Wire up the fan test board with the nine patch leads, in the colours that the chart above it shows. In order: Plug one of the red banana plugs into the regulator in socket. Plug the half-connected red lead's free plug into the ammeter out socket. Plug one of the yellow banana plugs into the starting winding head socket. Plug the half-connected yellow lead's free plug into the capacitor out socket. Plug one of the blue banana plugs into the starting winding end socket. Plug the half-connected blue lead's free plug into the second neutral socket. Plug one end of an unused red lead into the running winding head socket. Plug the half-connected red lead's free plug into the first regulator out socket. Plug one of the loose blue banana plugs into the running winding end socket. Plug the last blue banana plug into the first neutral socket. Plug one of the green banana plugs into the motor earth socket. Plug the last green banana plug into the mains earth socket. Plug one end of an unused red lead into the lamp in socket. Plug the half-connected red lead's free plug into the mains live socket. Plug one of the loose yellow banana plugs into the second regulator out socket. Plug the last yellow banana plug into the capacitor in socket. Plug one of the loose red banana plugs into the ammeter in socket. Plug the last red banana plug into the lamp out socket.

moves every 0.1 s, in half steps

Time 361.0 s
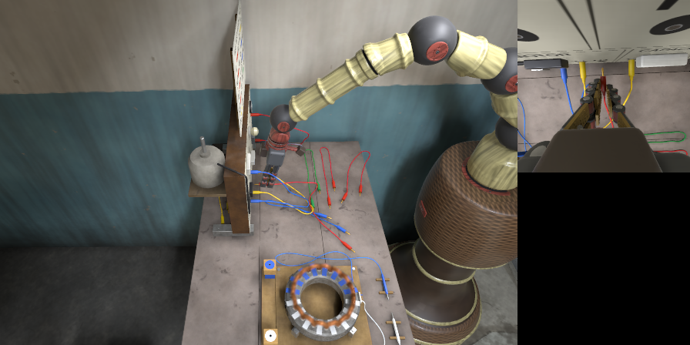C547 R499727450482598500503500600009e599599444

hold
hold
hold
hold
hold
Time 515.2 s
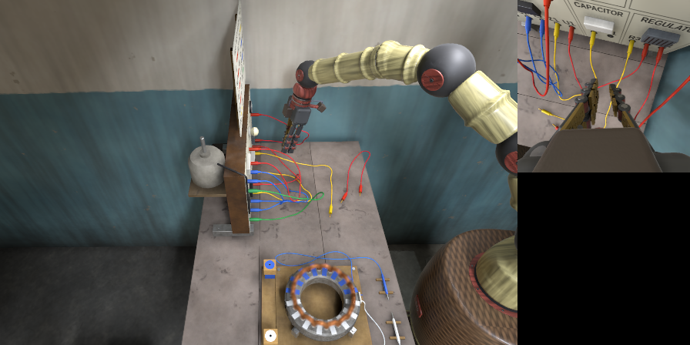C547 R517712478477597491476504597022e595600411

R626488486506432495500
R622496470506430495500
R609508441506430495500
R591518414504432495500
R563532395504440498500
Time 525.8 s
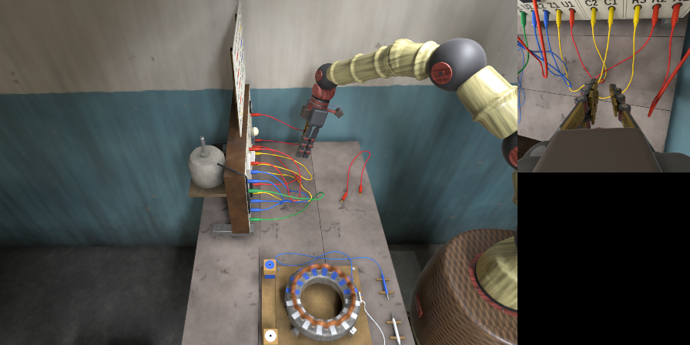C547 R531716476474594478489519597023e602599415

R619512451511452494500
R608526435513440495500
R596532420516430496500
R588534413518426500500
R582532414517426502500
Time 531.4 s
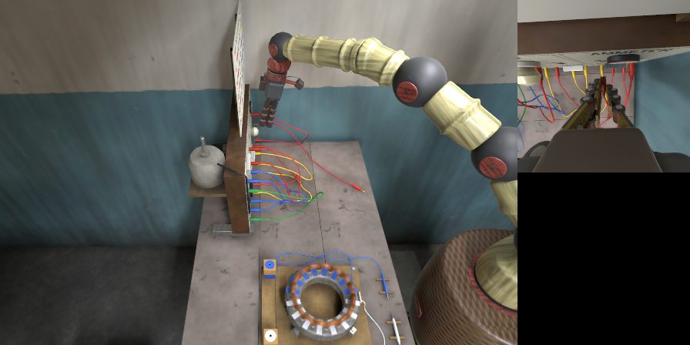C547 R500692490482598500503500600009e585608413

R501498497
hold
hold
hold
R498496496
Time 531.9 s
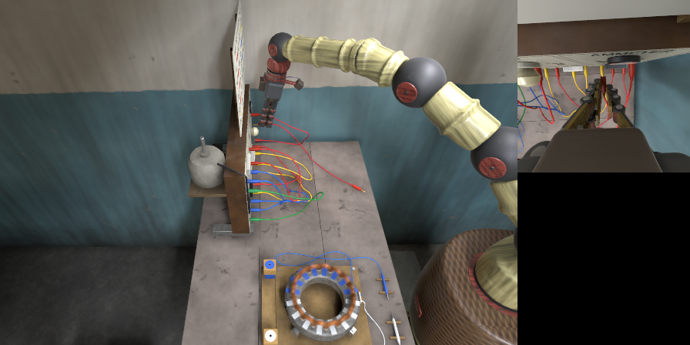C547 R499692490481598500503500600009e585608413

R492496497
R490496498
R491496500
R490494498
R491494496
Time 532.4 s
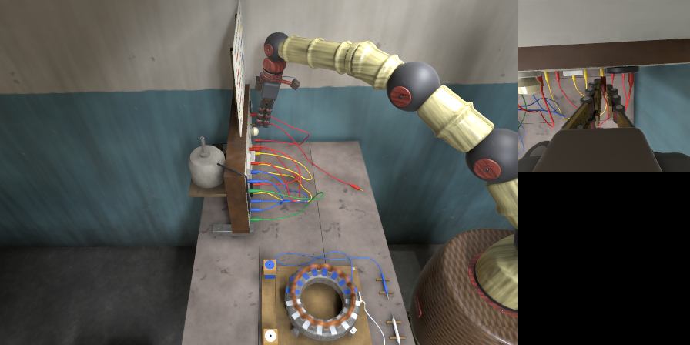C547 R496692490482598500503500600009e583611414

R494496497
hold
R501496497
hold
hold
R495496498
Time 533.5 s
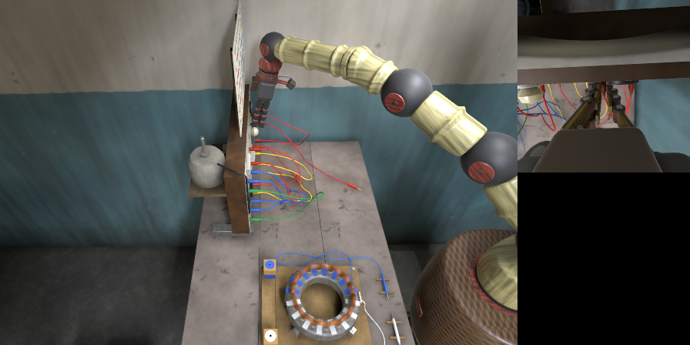C547 R493692490480598500503501600010e580616416

R482490505
R482490505
R484490504504502507500
hold
hold
R487490505504502507513
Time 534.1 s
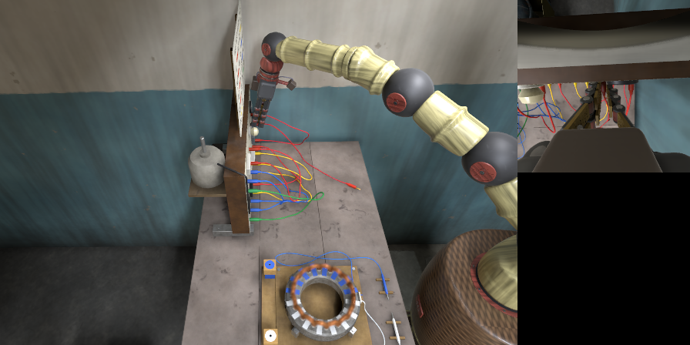C547 R492692490479598499503502600009e580617416

R494492501502502504500
R502494499500500500500
R504496498
R509496495
hold
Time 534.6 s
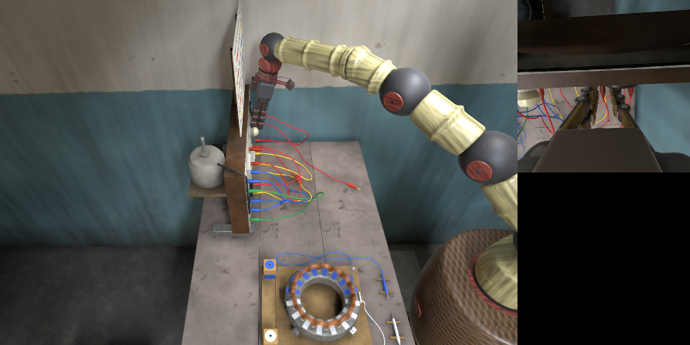C547 R492693491479598499503502600023e581615416

hold
hold
hold
hold
hold
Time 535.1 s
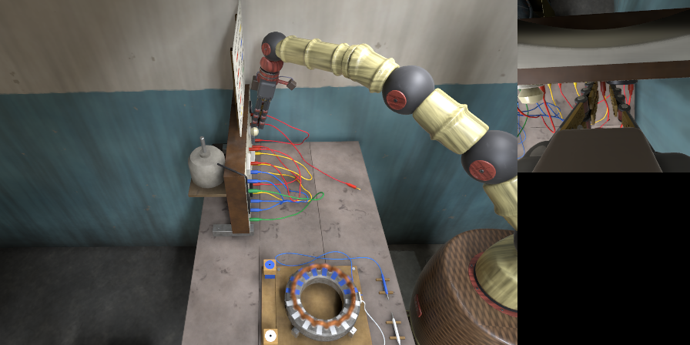C547 R492692490479598499503502600023e581614415

hold
hold
hold
R514482497
R530468493500496500500
R562462481502478499500
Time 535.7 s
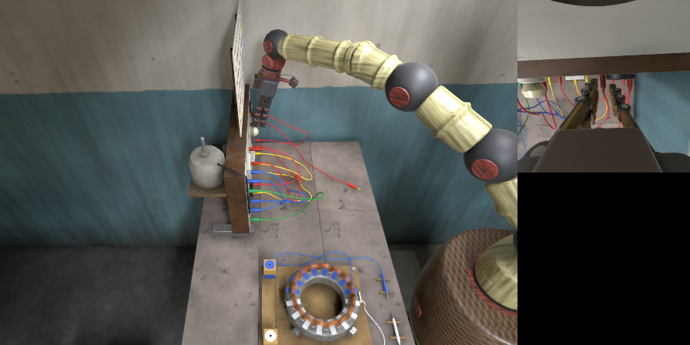C547 R495689490479598499502502600023e583611414

R593476463502456499500
R612494451500440500500
R618512445500430500500
R619528447501424497500
R617538448502422495500
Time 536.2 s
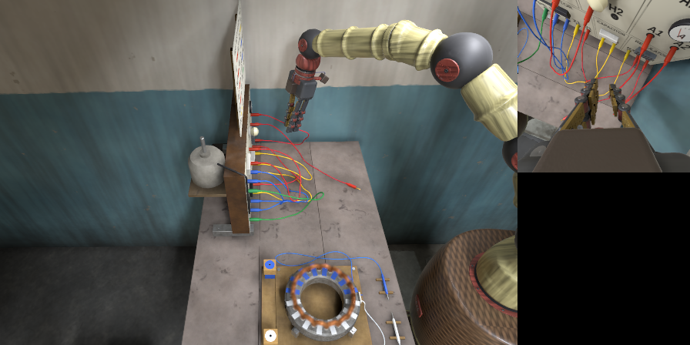C547 R523690478481598490450500586023e600592407

R615546451502422495500
R614554454502422495500
R613560457504422495500
R610564460504422495500
R608568460504422495500
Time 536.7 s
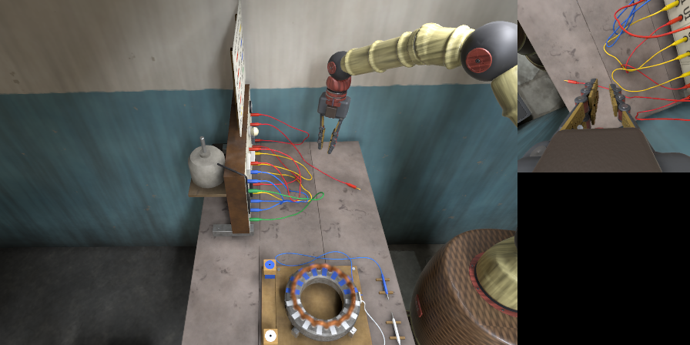C547 R553705467494598484405499532023e610585402

R603570464505426497500
R582556471505442497500
R557536479504460498500
R528516490502478499500
hold
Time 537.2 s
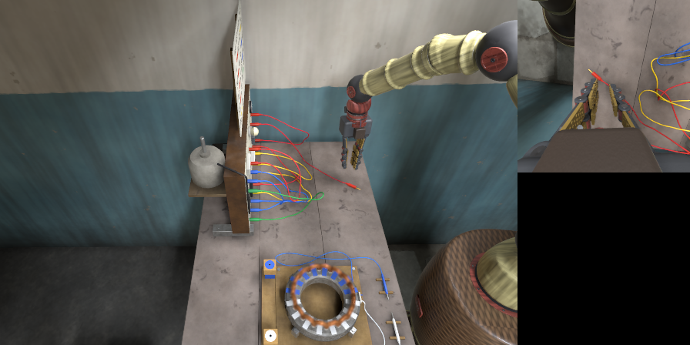C547 R572718460501599486401499486023e615584400

hold
hold
hold
hold
R504498498500514500500
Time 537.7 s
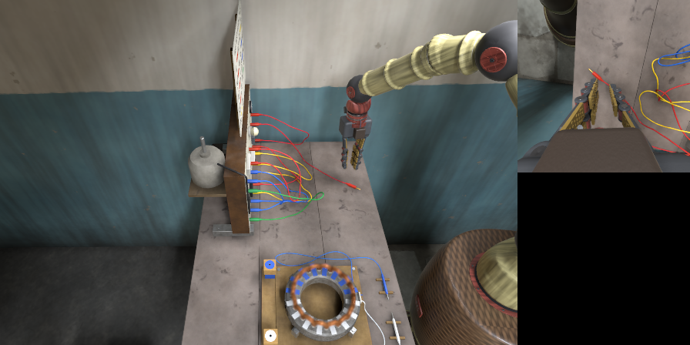C547 R571718460502599486401500486023e615584400

R504500498500532500500
R505504497500552500500
R505504497501568502500
R505506497499576503500
R505506497498578501500
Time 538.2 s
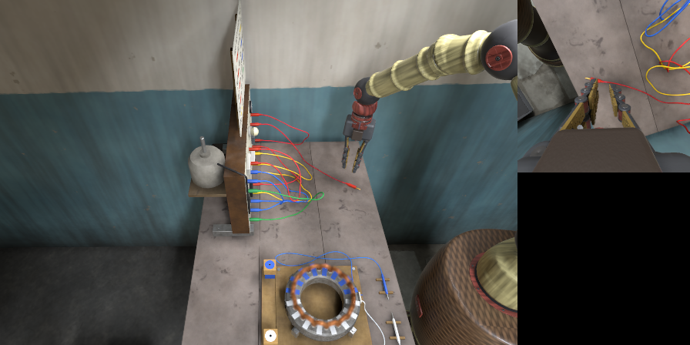C547 R572720460494599487409500542023e618584400

R504506495498578501500
R504506495500578500500
R506506495501578502500
R506504495501578502500
R504504495499578503500
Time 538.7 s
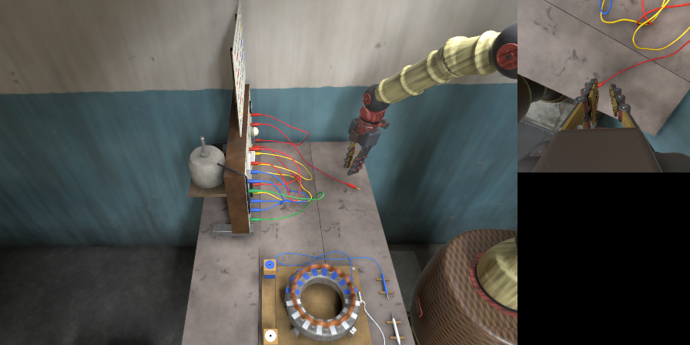C547 R573722459486599494460499592023e621582397

R504506495498576501500
R504506495498576501500
R503504496501578502500
R503504496501578502500
R503506494501578502500
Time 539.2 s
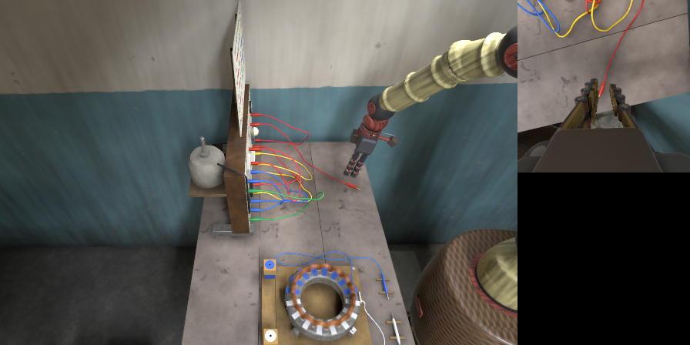C547 R574725459485599505530500595023e621580394

R502506495499578503500
R502504495499578503500
R503504496500578500500
R503506496500578500500
R500506496501578502500
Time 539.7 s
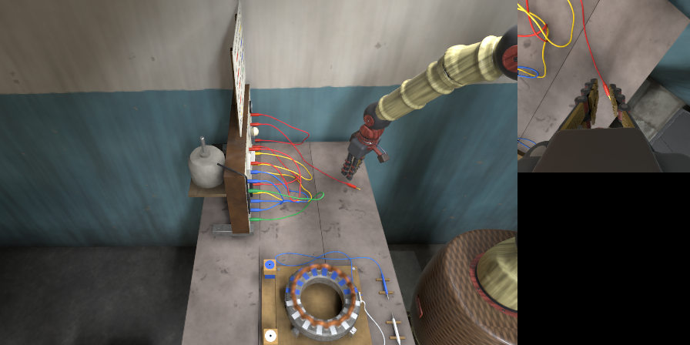C547 R574728458492599514586500551023e619579392

R500506496501578502500
R500506496501578502500
R503506496500578500500
R501504497501578502500
R501504497501578502500
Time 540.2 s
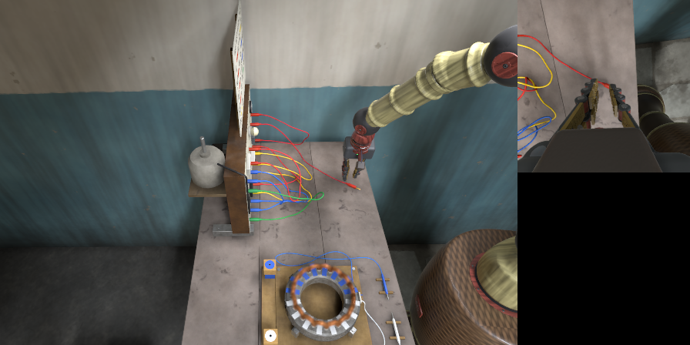C547 R574730458503598517598500482023e614582391

R501506497501578502500
R502506499500578500500
R500506500500578500500
R502506499501578502500
R502506499501578502500
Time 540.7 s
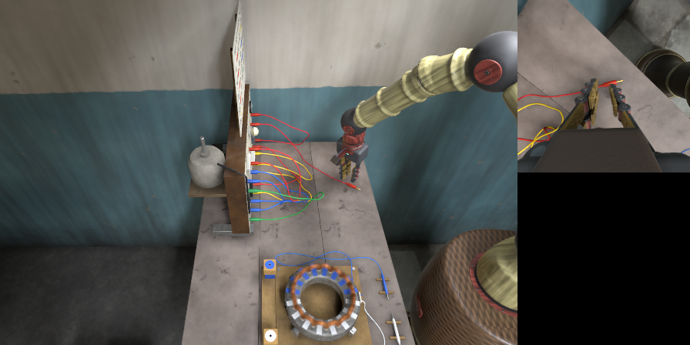C547 R573732458513598512568500426023e610587394

R502504499500578500500
R502506499500578500500
R503506501500578500500
R504506500500578500500
R504504500500578500500
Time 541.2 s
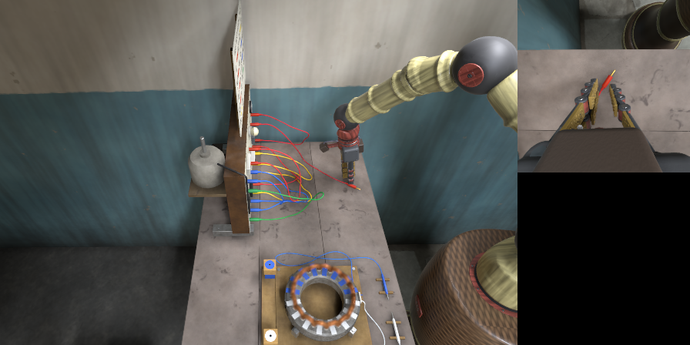C547 R574735459519598499494500400023e607592400

R504506500500578500500
R503506501500574500500
R503504501500560500500
R504500498501542502500
R503498496501520502500
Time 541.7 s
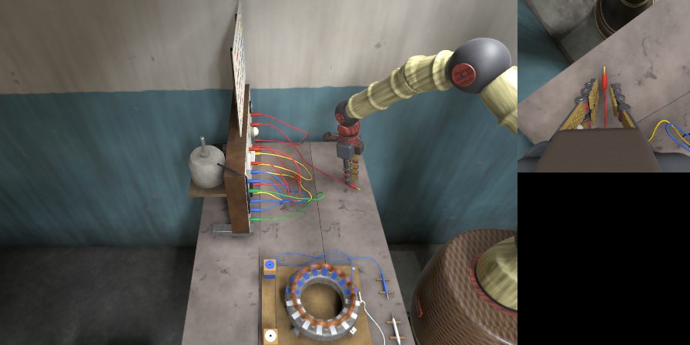C547 R574737459516598489445500416023e607595405

R503496496500506500500
hold
R502498499
Re491494509
hold
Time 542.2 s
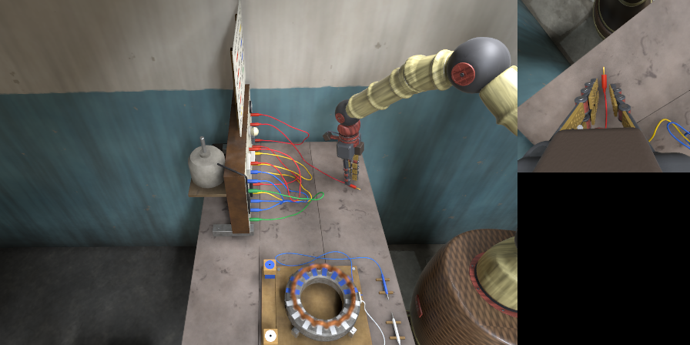C547 R574737459515598489443500418023e607595406

R503498496
R503504494502502499500
R503512494
R503520494
R503520496
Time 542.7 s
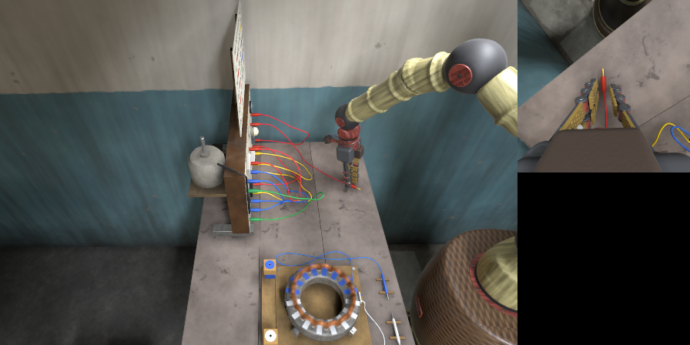C547 R575741458516598489442500419023e606596406

R502514499
R502506499
R501504497
hold
hold
R501502497498500501478
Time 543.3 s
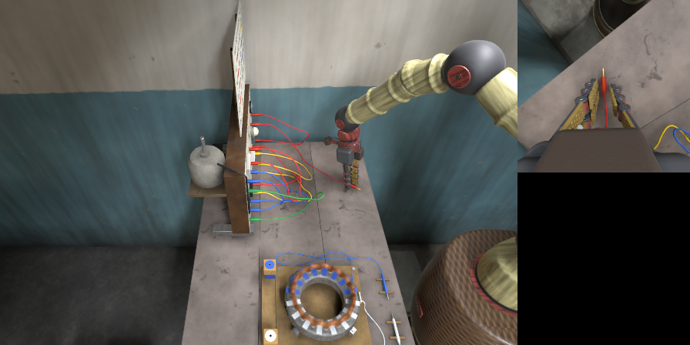C547 R575741458516598490442501419022e606597407

R501500497
hold
hold
hold
hold
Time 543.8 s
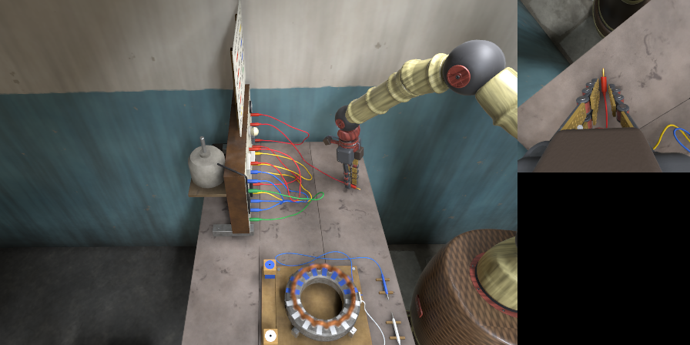C547 R575741459516598489442501419015e606597407

hold
hold
R502478495
R500454496500494500500
R490418503503476501500
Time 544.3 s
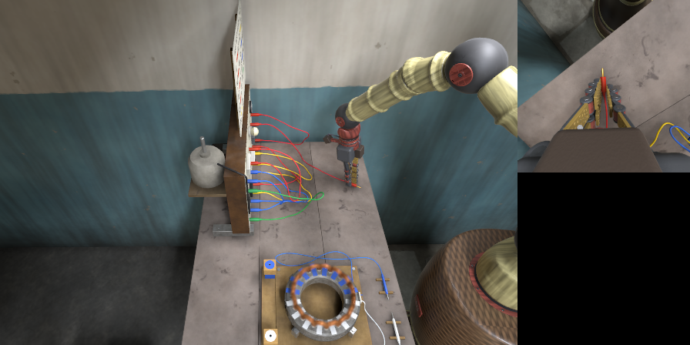C547 R574738458516598490443500418010e607594405

R483394507505456497500
R474386511507438496500
R468390512507426496500
R464396514508420498500
R463400515511420499500
